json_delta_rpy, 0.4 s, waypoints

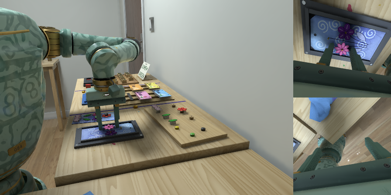R 385 -256 1025, 0 0 -100, 0 -100 0, 110. L 394 138 822, 0 0 -100, -84 -54 0, 41. Base. Camera 702 -398 1103, -30 90 -31, 95 30 -3

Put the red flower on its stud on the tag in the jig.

{"right": {"position": {"x": 0.0, "y": -0.1, "z": -0.1}}, "left": {"position": {"x": 11.4, "y": 10.1, "z": 19.9}, "rotation": {"roll": 0.0, "pitch": 0.0, "yaw": -5.4}}, "base": {"forward": 0.1, "left": 0.1, "turn_left": 0.0}}
